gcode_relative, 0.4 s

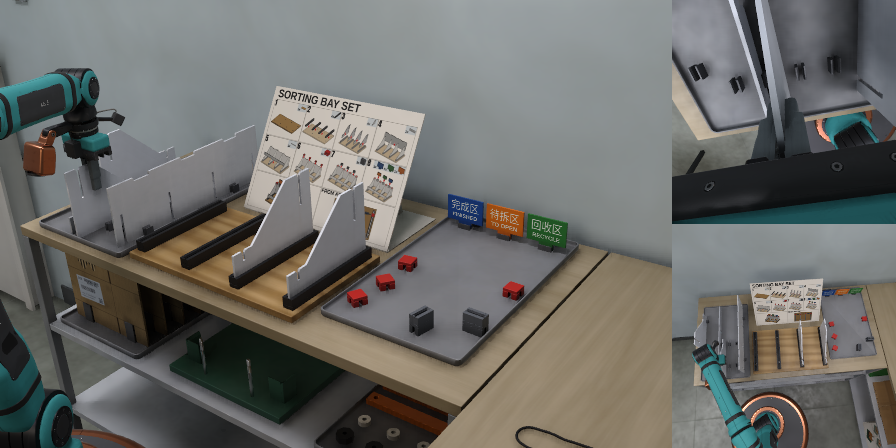R 477 125 118, 0 0 -100, -17 -99 0, 5. Base. Camera -789 -1164 827, 79 42 -44, 45 -89 -5

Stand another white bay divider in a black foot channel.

G91 G1 X-0.3 Y0.1 Z52.7 A0.0 B0.0 C0.0 S0.1
